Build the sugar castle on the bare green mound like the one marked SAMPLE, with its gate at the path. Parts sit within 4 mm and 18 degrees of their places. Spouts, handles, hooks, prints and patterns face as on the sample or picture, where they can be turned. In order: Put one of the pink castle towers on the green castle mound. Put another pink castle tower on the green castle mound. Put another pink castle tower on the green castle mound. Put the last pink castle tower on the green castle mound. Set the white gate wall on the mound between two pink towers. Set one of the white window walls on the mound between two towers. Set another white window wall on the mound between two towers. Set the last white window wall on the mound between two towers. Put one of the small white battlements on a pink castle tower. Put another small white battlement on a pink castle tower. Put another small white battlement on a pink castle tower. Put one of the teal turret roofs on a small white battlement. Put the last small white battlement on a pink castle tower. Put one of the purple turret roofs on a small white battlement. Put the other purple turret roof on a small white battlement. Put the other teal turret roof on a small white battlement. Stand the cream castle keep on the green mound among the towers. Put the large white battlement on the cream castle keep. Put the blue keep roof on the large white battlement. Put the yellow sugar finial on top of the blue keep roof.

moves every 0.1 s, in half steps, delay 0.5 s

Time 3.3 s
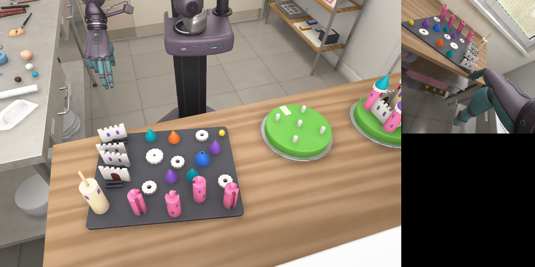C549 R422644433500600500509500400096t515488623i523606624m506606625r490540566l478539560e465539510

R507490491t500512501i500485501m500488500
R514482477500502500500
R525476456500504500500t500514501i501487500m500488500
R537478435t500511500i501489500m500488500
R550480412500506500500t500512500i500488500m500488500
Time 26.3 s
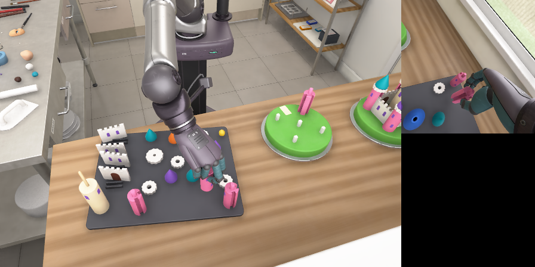C549 R503641340500600500572500430027t515526624i523568625m506568625r491540559l479540553e471576445

R626492573500486498500t500516496m500492497r500502499l500501499
R628492573500488498500
R626492573500488500500
R626492573500488500500
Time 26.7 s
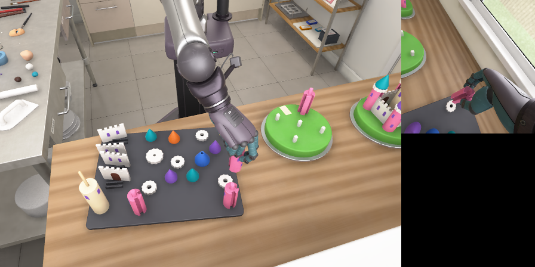C549 R523637351500600500576500436027t515526624i523567625m506567625r490541557l479541551e477568451

R626492573500488500500
R626494573500486500500
R626492573500486498500
R621494570500488498500
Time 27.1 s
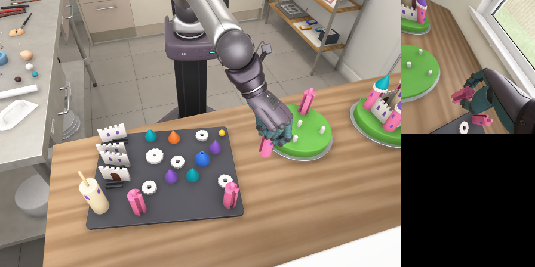C549 R544636362500600500581500441027t514526624i523567625m506567625r490543556l478542550e485564454

R611496564500490498500
R596502555500490500500
R573508545500492500500
R550514533
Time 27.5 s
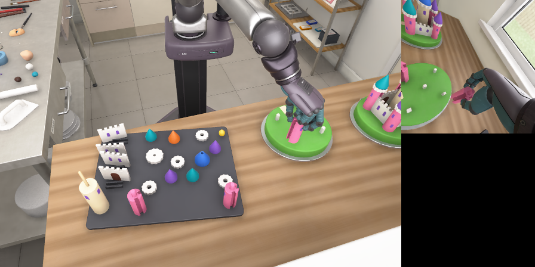C549 R565635373500600500585500447027t514526624i523567625m506567625r490543556l478542550e494562457

R529514520
hold
hold
hold
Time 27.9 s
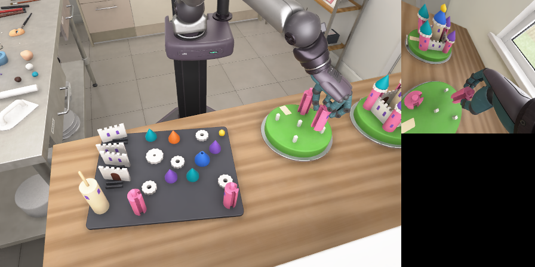C549 R583635383500600500588500453027t514526624i523567625m506567625r490543556l478542550e502563458

hold
Rt502516496m500491497r500498501
hold
hold
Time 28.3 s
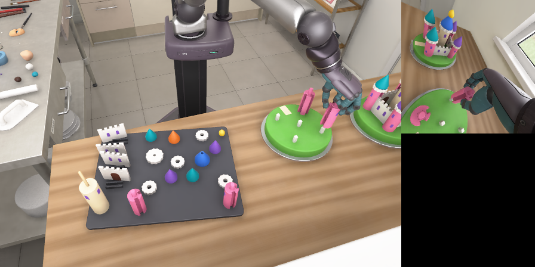C549 R589637385500600500589500454027t514526624i523567625m506567625r490543556l478542550e504563458

Rr500498501
hold
Rr500498501
hold
hold
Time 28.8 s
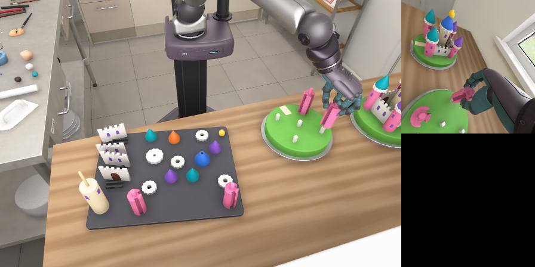C549 R589638385500600500589500454027t515526624i523567625m506567625r490541557l478542550e504563458

hold
R496502502
R494508504498502498500
R492514505
R494518502
R496518502
R498522502
R498524502
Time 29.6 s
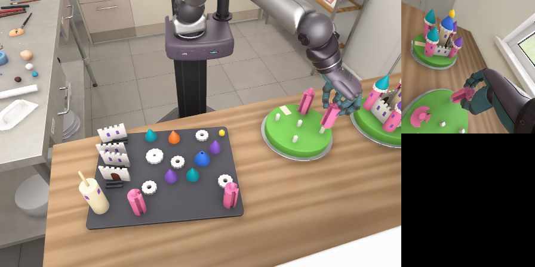C549 R589638385500600500589500454027t515526624i523567625m506567625r490539558l478542550e504563458

R498528502
R498526502
R498522502
R498514502
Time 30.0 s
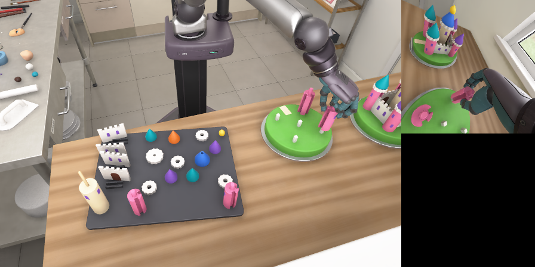C549 R588642386501600499588499453027t515526624i523567625m506567625r490539558l478542550e504563458

hold
hold
hold
Rt501508498i499496499m500496498
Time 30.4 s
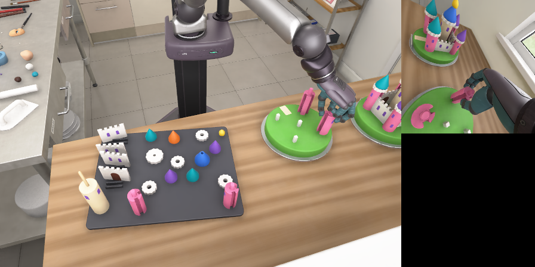C549 R588646386501600499588499453027t515526624i523567625m506567625r490539558l478542550e504565456

Rt499500500i500500501m500499500
Rt500498500i500502500m500502500
Rt500496500i500504500m500504500
Rt500492500i500510500m500510500r500500502l500499501
Ri500508500l501498505
Rt500496500m500505500r500501505l500499504
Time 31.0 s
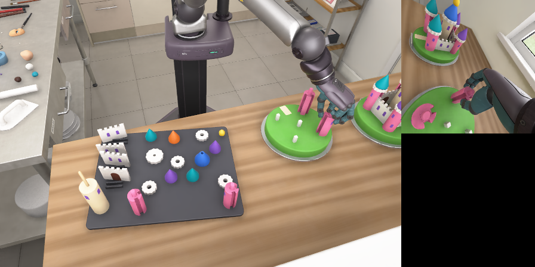C549 R588647386501600499588499453027t515525624i523567625m506567625r490539558l478542550e504565456

Rl501498504
Rr500500502l500499504
Rr500500502l500499504
R496490502r500500502
